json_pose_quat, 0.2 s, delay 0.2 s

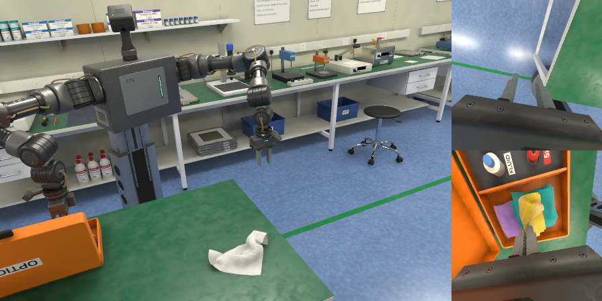R 348 -494 124, 0 0 -100, -93 38 0, 4. L 574 256 132, 0 0 -100, -37 -93 0, 35. Base. Camera 1352 -677 777, -66 61 -43, 70 71 -6
{"right": {"position": [0.348, -0.494, 0.124], "rotation": [0.002, 0.557, -0.831, 0.000], "gripper": 0.004}, "left": {"position": [0.574, 0.256, 0.132], "rotation": [0.000, -0.982, 0.191, -0.001], "gripper": 0.035}, "base": [0.000, 0.000, 0.000]}

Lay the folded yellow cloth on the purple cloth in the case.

{"right": {"position": [0.373, -0.505, 0.098], "rotation": [0.001, 0.556, -0.831, 0.001], "gripper": 0.000}, "base": [0.000, 0.000, 0.001]}
